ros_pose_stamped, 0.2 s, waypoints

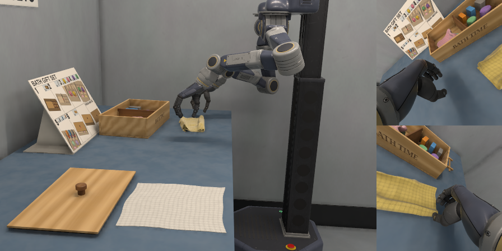R 383 -46 51, 2 4 -100, 97 -23 1, 29, tips 15 27 124, 21 71 126, 4 71 125, -13 71 122, -28 73 110. L 416 313 109, 0 0 -100, -100 -1 0, 35, tips 15 -22 125, 21 -72 125, 4 -72 125, -13 -73 122, -27 -75 109. Base. Camera 268 1873 475, 9 -96 -26, -100 -10 2
right_pose: {position: {x: 0.3832, y: -0.0456, z: 0.0514}, orientation: {x: -0.785, y: -0.619, z: -0.022, w: 0.009}}
right_gripper: {position: 0.0293}
right_thumb: {thumb_x: 0.0153, thumb_y: 0.0267, thumb_z: 0.1240}
right_index: {index_x: 0.0212, index_y: 0.0706, index_z: 0.1256}
right_middle: {middle_x: 0.0037, middle_y: 0.0714, middle_z: 0.1249}
right_ring: {ring_x: -0.0128, ring_y: 0.0712, ring_z: 0.1219}
right_little: {little_x: -0.0279, little_y: 0.0732, little_z: 0.1096}
left_pose: {position: {x: 0.4159, y: 0.3128, z: 0.1086}, orientation: {x: -0.711, y: 0.703, z: -0.001, w: 0.001}}
left_gripper: {position: 0.0354}
left_thumb: {thumb_x: 0.0145, thumb_y: -0.0217, thumb_z: 0.1246}
left_index: {index_x: 0.0210, index_y: -0.0721, index_z: 0.1254}
left_middle: {middle_x: 0.0036, middle_y: -0.0722, middle_z: 0.1253}
left_ring: {ring_x: -0.0127, ring_y: -0.0733, ring_z: 0.1216}
left_little: {little_x: -0.0272, little_y: -0.0745, little_z: 0.1092}
base: {forward: 0.0000, left: 0.0000, turn_left: 0.000}

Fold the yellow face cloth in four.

right_pose: {position: {x: 0.3796, y: -0.0452, z: 0.0411}, orientation: {x: -0.787, y: -0.617, z: -0.022, w: 0.008}}
right_gripper: {position: 0.0328}
right_thumb: {thumb_x: 0.0154, thumb_y: 0.0231, thumb_z: 0.1246}
right_index: {index_x: 0.0212, index_y: 0.0710, index_z: 0.1260}
right_middle: {middle_x: 0.0037, middle_y: 0.0710, middle_z: 0.1248}
right_ring: {ring_x: -0.0128, ring_y: 0.0711, ring_z: 0.1220}
right_little: {little_x: -0.0278, little_y: 0.0731, little_z: 0.1096}
left_thumb: {thumb_x: 0.0147, thumb_y: -0.0214, thumb_z: 0.1246}
left_index: {index_x: 0.0210, index_y: -0.0719, index_z: 0.1253}
left_middle: {middle_x: 0.0036, middle_y: -0.0722, middle_z: 0.1252}
left_ring: {ring_x: -0.0127, ring_y: -0.0734, ring_z: 0.1215}
left_little: {little_x: -0.0273, little_y: -0.0747, little_z: 0.1092}
base: {forward: 0.0000, left: 0.0001, turn_left: 0.000}
